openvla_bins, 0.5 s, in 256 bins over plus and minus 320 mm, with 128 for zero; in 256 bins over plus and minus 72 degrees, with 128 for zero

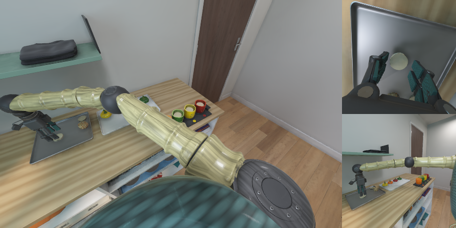R -701 115 678, 1 70 72, -48 -63 61, 61. Base. Head -29 45. Camera 1434, 0 -70 -71

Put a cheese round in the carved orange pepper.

128 135 135 128 128 128 138 128 128 128 128 128
